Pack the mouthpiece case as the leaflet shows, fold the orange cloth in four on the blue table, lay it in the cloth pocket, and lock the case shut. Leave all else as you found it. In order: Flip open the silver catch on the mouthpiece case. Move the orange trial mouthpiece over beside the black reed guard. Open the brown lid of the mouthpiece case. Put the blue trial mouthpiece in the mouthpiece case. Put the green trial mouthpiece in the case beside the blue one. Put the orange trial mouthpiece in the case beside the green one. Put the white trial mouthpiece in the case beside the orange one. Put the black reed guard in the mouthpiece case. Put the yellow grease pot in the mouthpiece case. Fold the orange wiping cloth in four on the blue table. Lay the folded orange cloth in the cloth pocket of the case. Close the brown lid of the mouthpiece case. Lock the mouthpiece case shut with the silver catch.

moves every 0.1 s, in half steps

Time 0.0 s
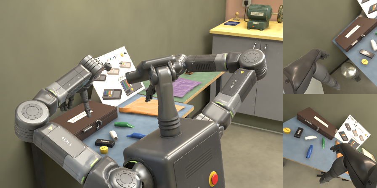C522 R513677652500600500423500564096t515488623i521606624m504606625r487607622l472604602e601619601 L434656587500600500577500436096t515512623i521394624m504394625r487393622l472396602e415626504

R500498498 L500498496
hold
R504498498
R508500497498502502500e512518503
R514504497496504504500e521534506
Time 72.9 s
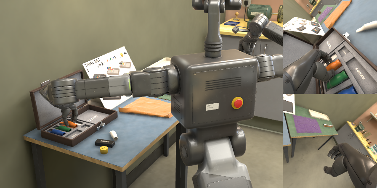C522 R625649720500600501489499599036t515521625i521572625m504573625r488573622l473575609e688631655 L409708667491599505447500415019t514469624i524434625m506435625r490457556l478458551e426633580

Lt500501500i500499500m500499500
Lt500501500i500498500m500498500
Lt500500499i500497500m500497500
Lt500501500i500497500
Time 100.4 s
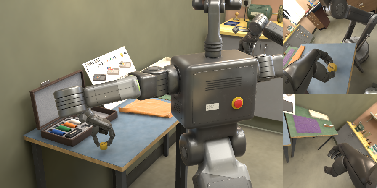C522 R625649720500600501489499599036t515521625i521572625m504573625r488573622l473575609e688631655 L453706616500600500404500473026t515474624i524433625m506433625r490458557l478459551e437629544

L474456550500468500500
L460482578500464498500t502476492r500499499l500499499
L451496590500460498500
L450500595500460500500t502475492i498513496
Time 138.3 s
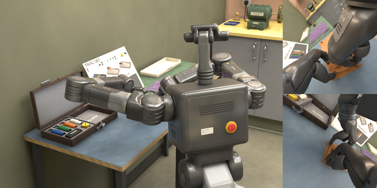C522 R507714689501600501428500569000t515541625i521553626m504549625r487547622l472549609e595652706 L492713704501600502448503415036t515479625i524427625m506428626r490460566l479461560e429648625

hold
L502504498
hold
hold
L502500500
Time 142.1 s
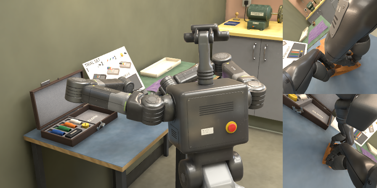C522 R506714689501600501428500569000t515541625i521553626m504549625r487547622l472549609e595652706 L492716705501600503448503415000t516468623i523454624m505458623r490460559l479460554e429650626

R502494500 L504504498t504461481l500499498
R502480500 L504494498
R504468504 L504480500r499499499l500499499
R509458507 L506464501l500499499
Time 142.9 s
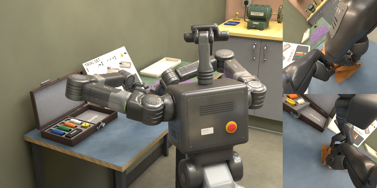C522 R508706691501600501428500569000t515541625i521553626m504549625r487547622l472549609e597648706 L494707706501600502448503415000t517468623i524454624m505458623r490457556l478458551e430647626

hold
hold
hold
R502514496 L504508498
R499530492 L504520498
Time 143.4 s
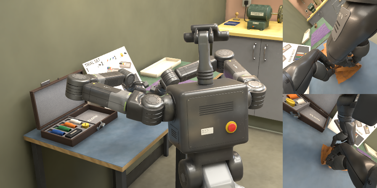C522 R507707691501600501428500569000t515541625i521553626m504549625r487547622l472549609e597648706 L494706706501600502448503415000t517468623i524454624m505458623r490457556l478458551e430646626

R499540490e490518501 L506532498
R499534490 L504534498
R501522494 L504530498
L504522498
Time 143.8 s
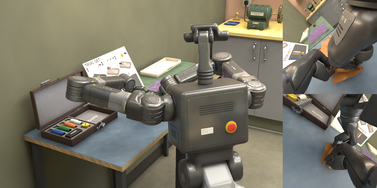C522 R507714689501600501428500569000t515541625i521553626m504549625r487547622l472549609e595651706 L494713706501600502448503415000t517468623i524454624m505458623r490457556l478458551e430649627

hold
L502502498
hold
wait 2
L502500500
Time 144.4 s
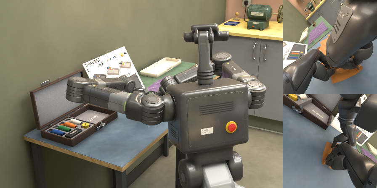C522 R507714689501600501428500569000t515541625i521553626m504549625r487547622l472549609e595652706 L494714706501600502448503415000t517468623i524454624m505458623r490457556l478458551e430650627

L502502500
hold
L502500498t503463483i493517491m498513491
L502496498t501476491i498504497m500499497r500501502l500501501
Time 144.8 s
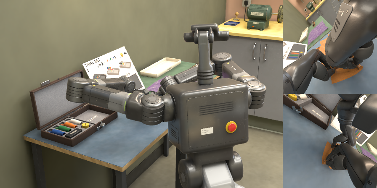C522 R507714689501600501428500569000t515541625i521553626m504549625r487547622l472549609e595652706 L494715706501600502448503415000t517468623i524454624m506457623r490457556l478458551e430650627

Lt499501499i500484501m501479502r500503505l501502505
L502494500t498516501i500474502m501468503r500501506l501503506
Lt497521502i500476501m500472502r500501505l501502507
Lt498517502i499481500m500482501
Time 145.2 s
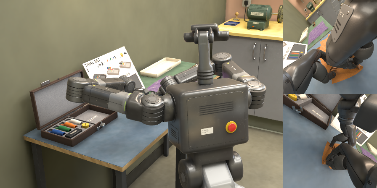C522 R507714689501600501428500569000t515541625i521553626m504549625r487547622l472549609e595652706 L494715706501600502448503415038t515481624i524429626m506426626r490459563l479461558e430650627

Lt500506500i499492499m500494499r500500502l500500502
Lm500499500r500500502l500499501
Lt500499500r500500502
hold
Lr500501501
Lr500501501
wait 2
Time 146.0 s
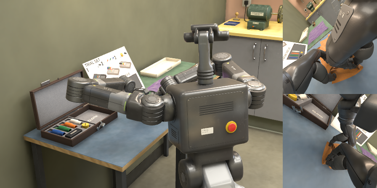C522 R507714689501600501428500569000t515541625i521553626m504549625r487547622l472549609e595652706 L494715706501600502448503415045t515483624i523423625m506423625r490460566l479461560e430650627

L502490498
L504482498
L504476500
L502478500
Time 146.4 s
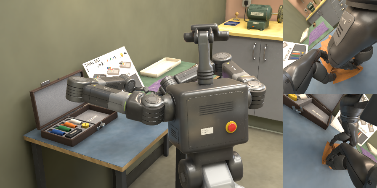C522 R507714689501600501428500569000t515541625i521553626m504549625r487547622l472549609e595652706 L494712706501600502448503415044t515483624i523423625m506423625r490460566l479461560e430649627

L502486500
hold
hold
L499496492t500497500i500503500m500503500
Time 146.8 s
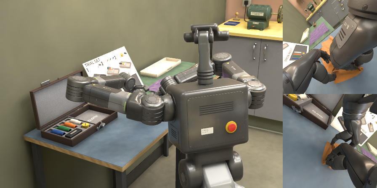C522 R507714689501600501428500569000t515541625i521553626m504549625r487547622l472549609e595652706 L494711706501600502448503415044t515483624i523423625m506423625r490460566l479461560e430649627

L497496486t500491500i500508500m500509500
L497498486t500488500i501512500m500512500
Lt500496499i500502499m500502499
L502506498t502483495i499508498m500508497r500499498l500500498
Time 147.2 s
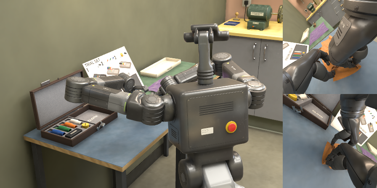C522 R507714689501600501428500569000t515541625i521553626m504549625r487547622l472549609e595652706 L493711704501600502448503415026t515473624i524432625m506432625r490460566l479461560e429649625

L502514500t500498500i500504500m500503500r500499500l500501500
L502520500t501491498i500505499m500506499r500500499l500500499
L502518498t502482494i499510498m499510497r500500498l500500498
L502510498502502500500t500504501i500498501m500499501r500500501l500500501
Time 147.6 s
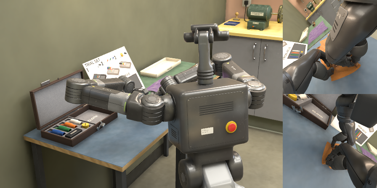C522 R507714689501600501428500569000t515541625i521553626m504549625r487547622l472549609e595652707 L493715704501600502448503415001t517458620i523441623m506442622r490460564l478461558e429650625

Lt500495499i500503500m500503500r499500500l501500500
L502498500500500500500t498513505i501495502m501494503r500500502l501500502
Lm500497501
Lt499508502
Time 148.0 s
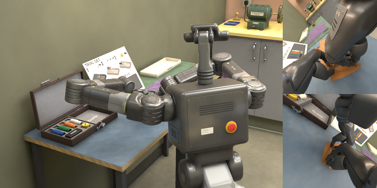C522 R507714689501600501428500569000t515541625i521553626m504549625r487547622l472549609e595652707 L493715704502600502448503415016t515468624i524437625m506437625r490460566l479461560e429651625

hold
L502500498
L502502498
L502504498
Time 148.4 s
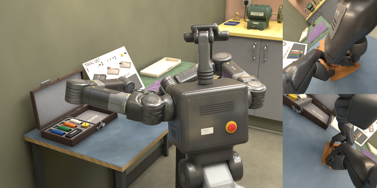C522 R507714689501600501428500569000t515541625i521553626m504549625r487547622l472549609e595652707 L493715704502600503448503415018t515470624i524436626m506436625r490460566l479461560e429651625

L502504500t500503500i500497500m500497500
L504506502t500504500
L504506504t500505500m500497500
L504504504t500507501i500497500m500497500
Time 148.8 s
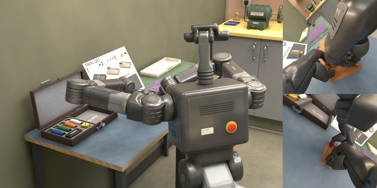C522 R507714689501600501428500569000t515541625i521553626m504549625r487547622l472549609e595652706 L494715705502600503448503415024t515473624i524433625m506434625r490460566l479461560e429651626

L504504504t501507501i500497500m500497500
L506504503t501509501i500495500m500495500
L506504503i500497500m500497500
L506504503t500510500i500495500m500495500
